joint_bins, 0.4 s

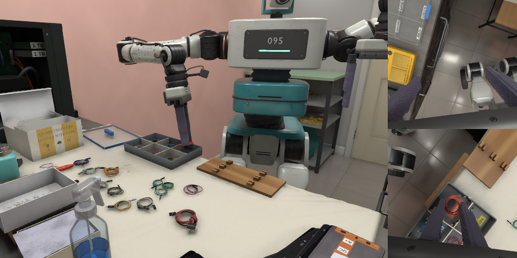R joints 77 72 -81 128 86 -78 -39, 373 -247 51, 9 18 -98, 99 6 11, 28. L joints -20 123 35 132 121 -78 54, 315 265 182, 0 0 -100, 0 -100 0, 128. Torso joints 268. Camera 1098 -43 331, -92 -23 -31, -24 97 0

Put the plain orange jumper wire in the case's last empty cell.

117 142 125 130 124 149 116 55 128 128 128 128 128 128 128 255 128
